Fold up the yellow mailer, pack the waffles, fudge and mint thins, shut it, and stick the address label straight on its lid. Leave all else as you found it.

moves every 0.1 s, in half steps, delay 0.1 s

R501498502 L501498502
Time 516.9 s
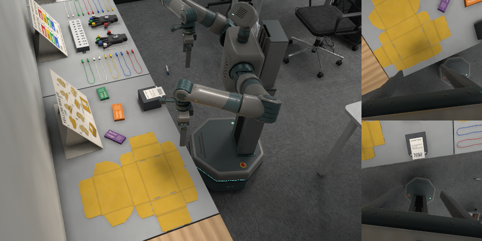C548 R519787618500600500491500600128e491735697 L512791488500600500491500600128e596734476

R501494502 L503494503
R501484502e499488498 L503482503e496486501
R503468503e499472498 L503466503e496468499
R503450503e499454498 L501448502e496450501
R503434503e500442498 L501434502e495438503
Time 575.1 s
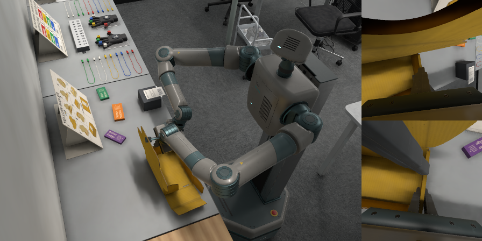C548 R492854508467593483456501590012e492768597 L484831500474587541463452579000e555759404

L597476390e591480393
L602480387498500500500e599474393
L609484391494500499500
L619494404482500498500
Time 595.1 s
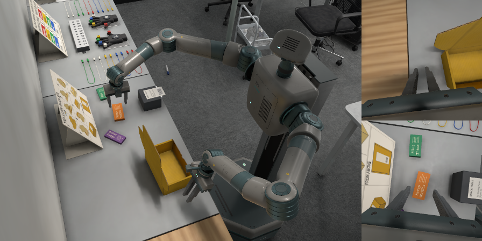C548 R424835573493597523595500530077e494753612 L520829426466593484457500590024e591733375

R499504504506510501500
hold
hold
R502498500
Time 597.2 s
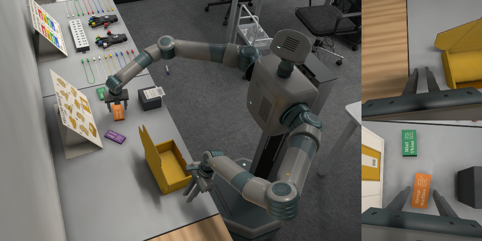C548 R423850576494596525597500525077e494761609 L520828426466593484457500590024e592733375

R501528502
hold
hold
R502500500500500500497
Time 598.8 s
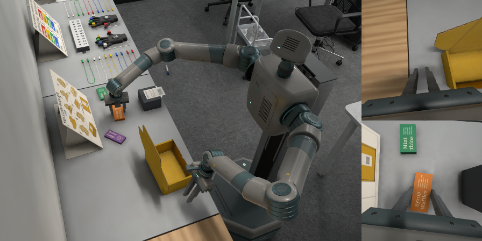C548 R423854576493597525597500526059e494763608 L520828426466593484457500590024e592733375

R502496500
R502496499500500500497
hold
hold
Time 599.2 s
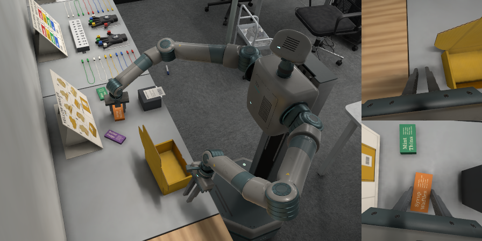C548 R423854576493597525597500526057e494763608 L520828426466593484457500590024e592733375

L502498500
R502498500500500500497
hold
R502498500
R502494500 L503498497
R502482500 L508498483
R502468500 L513500464
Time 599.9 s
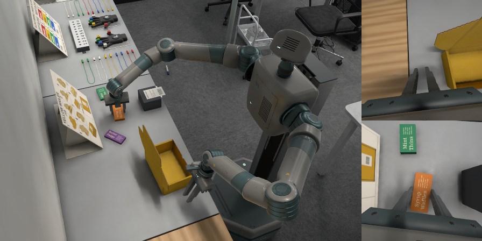C548 R423854576493597525597500526057e494763608 L520828426466593484457500590024e592733375

R502448500 L522500437
R504434499 L529500418e572504466
R504430499 L529498417
R504436499 L524498428
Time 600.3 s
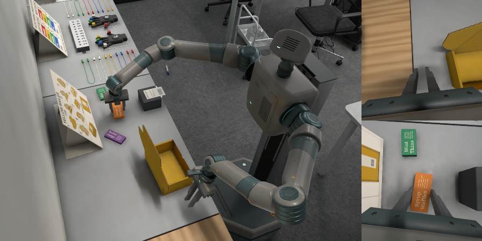C548 R423847576493597525597500526057e494759610 L523829417466593484457500590024e602734370

R503456503 L516498452
hold
L504500491
R502496500
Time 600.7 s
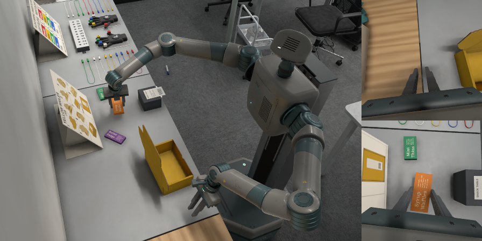C548 R423840576493597525597500526057e494756611 L526829409466593484457500590024e608734368

hold
hold
hold
hold
L502498500 B503497502
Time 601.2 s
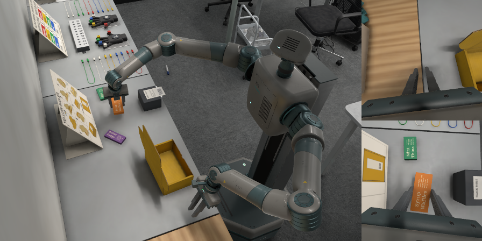C548 R423840576493597525597500526057e494756611 L526829409466593484457500590024e608734368

B513490508
B526481516
B534475522
B534476521
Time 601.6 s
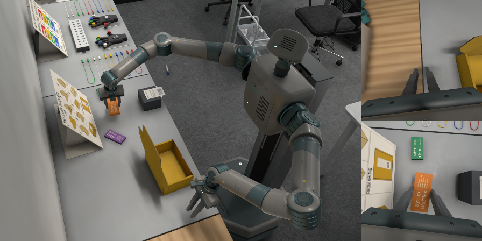C548 R412840570492597525596500530057e480757607 L521829407466593483454500589024e604734370

B525482515
hold
hold
hold
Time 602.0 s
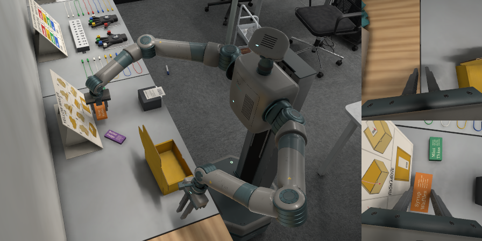C548 R402841567492597525595499532057e471756607 L515829407467593482452500587024e601734371

hold
hold
hold
hold
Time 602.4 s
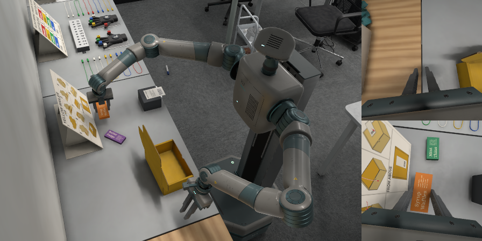C548 R403841566492597525595500532057e471757605 L516829406467593482452500587024e601734371

hold
hold
hold
hold
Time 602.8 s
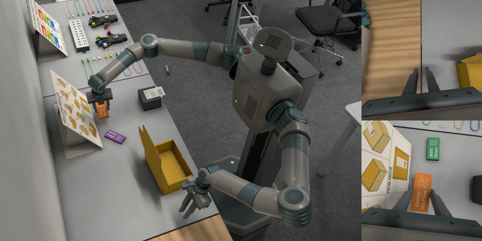C548 R403840567492597525595500532057e471756606 L516829407467593482451500587024e601734371

hold
hold
hold
R523488483500490500500
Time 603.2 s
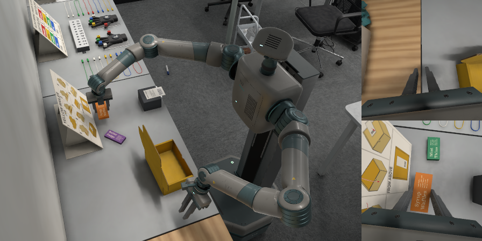C548 R403840567492597525595500532057e471756606 L516829407467593482452500587024e601734371

R544480464500480500500
R572468442500466500500
R595462427500456500500
R612458423500452500500
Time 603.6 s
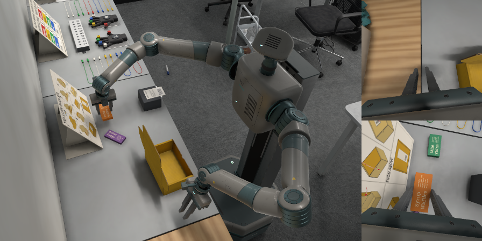C548 R411837560488596523589500545057e472754609 L516829407467593482452500587024e601734371

R624460426500450500500
R632462432500450498500
R635466437500450498500
R640470442500450498500
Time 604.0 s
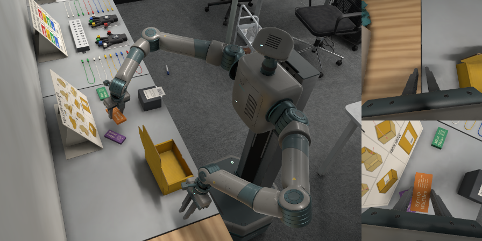C548 R430831549482596520574500567057e473750614 L516829406467593482451500587024e601734371

R644472445499452498500e503478505
R644474449499452498500e501480502
R646476452499452498500
R646478452500452498500
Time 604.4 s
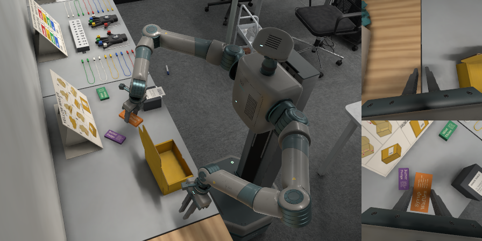C548 R452827541478596514555501584057e474747615 L516829406467593482452500587024e601734371

R644480449500452498500
R643482447500452498500
R642484443500452498500
R642486436500452498500
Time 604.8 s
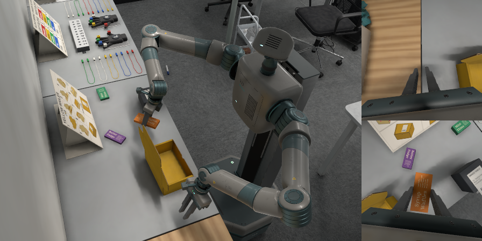C548 R473825533475596508532500595057e472746610 L516829406467593482451500587024e601734371

R637488429500450498500e478488400
R627490418500450498500
R616492407500448498500
R597494390500448498500
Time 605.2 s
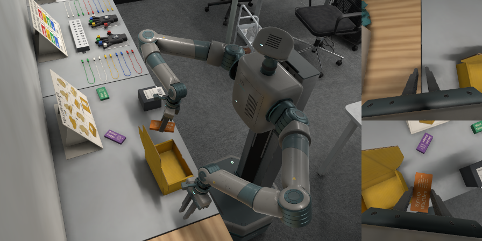C548 R493823522473596502506500600057e469744593 L516829406467593482451500587024e601734371

R578496377500448498500
R550500364500450500500e501498364
R525504358498454500500e508500378
R497510355498458500500
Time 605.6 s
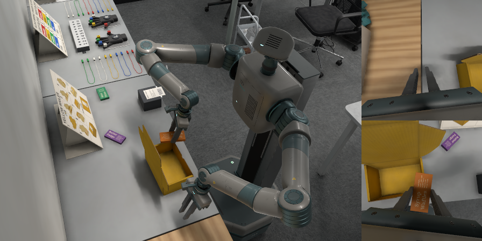C548 R503823502474597495479499598057e469744571 L516829406467593482451500587024e601734371

R477514360498462500500
R466524380498466500500
R464530406498472500500
R471526441
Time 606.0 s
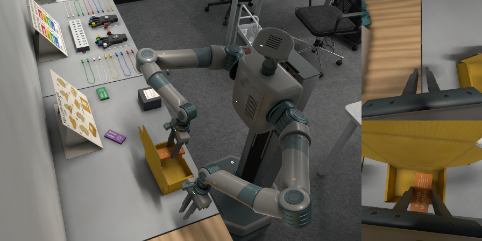C548 R500827482476597491461499592057e471746559 L516829406467593482451500587024e601734371

R483516469498490501500
hold
hold
R500498502
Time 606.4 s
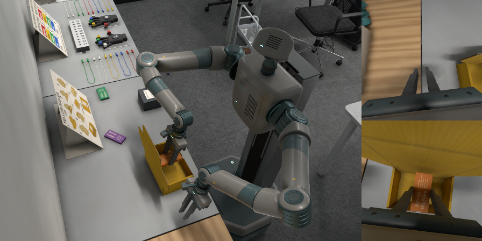C548 R498829478476597489457500590057e471748557 L516829406467593482452500587024e601734371

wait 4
R501496504
hold
hold
R501524504
R499552504
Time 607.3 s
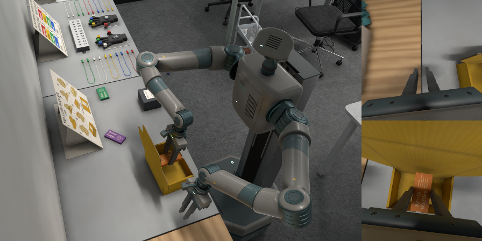C548 R497829478476596489457500590057e471748557 L516829406467593482452500587024e601734371

R499586504
R500600502
R501596502
R503582503
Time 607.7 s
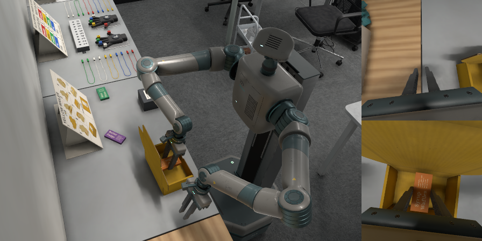C548 R497843478476597489457500590057e471758557 L516829406467593482451500587024e601734371

R501566502
R501554502500500500517
R501536502
hold
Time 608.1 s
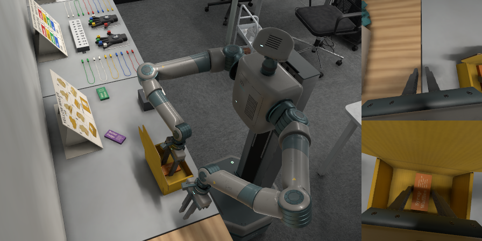C548 R497852478476597489457500590074e472764556 L516829406467593482452500587024e601734371

hold
hold
hold
R501472502
R501442502
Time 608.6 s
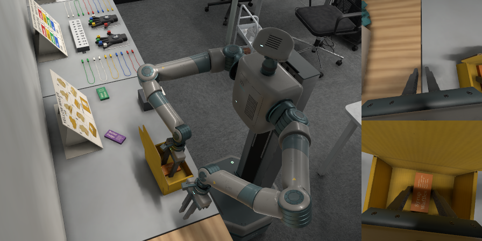C548 R497853478477597489457500590074e472765556 L516829406467593482451500587024e601734371

R501402502
R500376506
R491368520500504500500e490408531
R477378544499508498500e490412557
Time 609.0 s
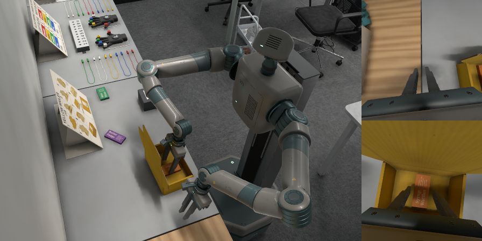C548 R497839478476597489457500590074e471754558 L516829406467593482452500587024e601734371

R460410579500516494500e487438594
R444442608500524492500e489464621
R439468629500530490500e491486644
R439482639500532490500e499492654
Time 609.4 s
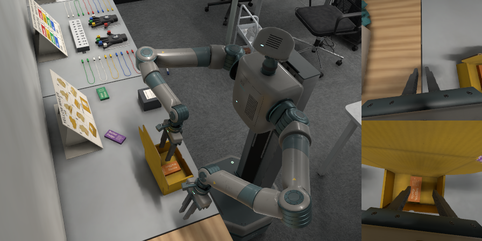C548 R491826489478597491465501594074e469746574 L516829406467593482452500587024e601734371

R441488644500534490500
R443494645500536490500
R440498644500538490500
R434502642501540488497
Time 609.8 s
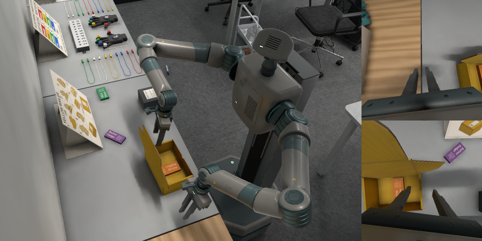C548 R481824511482598494483503598074e470746598 L516829406467593482452500587024e601735371

R420506633501542488500e533508632
R405510618501546488500
R387514591501546488500
R371520565501544488500
